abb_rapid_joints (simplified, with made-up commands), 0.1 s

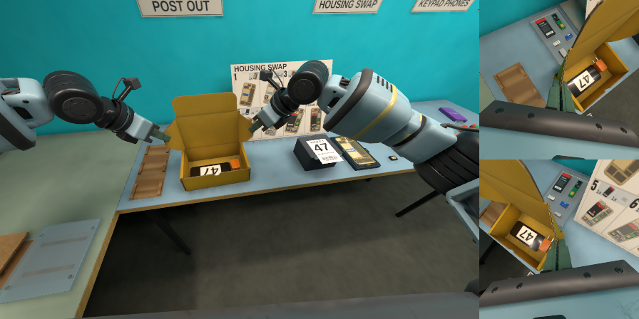R joints 111 32 -71 92 78 -68 6, 628 -71 958, 37 46 -81, 78 -62 0, 2. L joints 143 51 -113 107 91 -46 18, 596 200 959, 46 -36 -81, -62 -78 -1, 2. Torso joints 361. Base. Head -3 47. Camera 209 -4 1262, 68 -4 -73, -5 -100 0
T_ROB_R: MoveAbsJ [110.8,31.8,-70.6,91.8,78.3,-68.4,6.4], v10, fine, tool0;
T_ROB_R: g_MoveTo 2.0;
T_ROB_L: MoveAbsJ [143.1,51.4,-113.5,106.7,91.2,-46.4,17.8], v10, fine, tool0;
T_ROB_L: g_MoveTo 2.2;
Set_torso [361.1];
Set_base [0.0,0.0,0.0];
Set_head [-3.0,46.9];

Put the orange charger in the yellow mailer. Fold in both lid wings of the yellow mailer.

T_ROB_R: MoveAbsJ [111.4,31.2,-72.4,95.8,71.5,-69.7,21.1], v200, fine, tool0;
T_ROB_R: g_MoveTo 1.0;
T_ROB_L: MoveAbsJ [145.0,48.9,-115.5,110.2,82.4,-47.9,36.0], v150, fine, tool0;
T_ROB_L: g_MoveTo 0.7;
